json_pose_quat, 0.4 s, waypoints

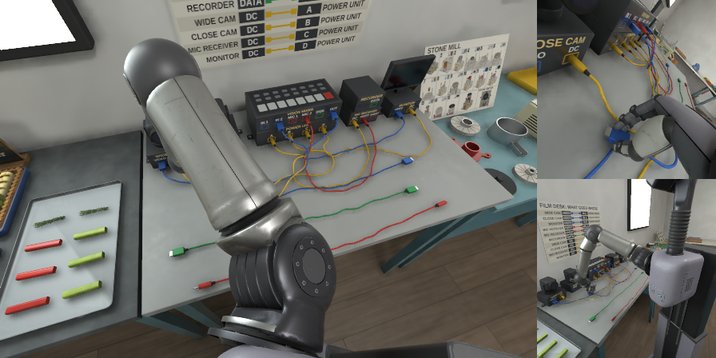R 289 -488 20, 7 -13 -99, -87 -49 1, 12, tips 5 22 104, 19 44 105, 6 49 109, -8 37 47. Base. Head -77 53. Camera 66 -74 630, 14 -58 -80, -97 -22 0
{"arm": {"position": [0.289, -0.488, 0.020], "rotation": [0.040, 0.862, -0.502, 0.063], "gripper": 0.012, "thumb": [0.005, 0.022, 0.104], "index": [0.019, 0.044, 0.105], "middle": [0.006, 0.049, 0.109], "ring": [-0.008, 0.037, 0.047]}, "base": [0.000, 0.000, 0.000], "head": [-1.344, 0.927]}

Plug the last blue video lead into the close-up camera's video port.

{"arm": {"position": [0.290, -0.489, 0.020], "rotation": [0.040, 0.862, -0.502, 0.062], "gripper": 0.000, "thumb": [0.014, 0.048, 0.096], "index": [0.017, 0.035, 0.101], "middle": [0.004, 0.030, 0.099], "ring": [-0.008, 0.036, 0.047]}, "head": [-1.341, 0.927]}
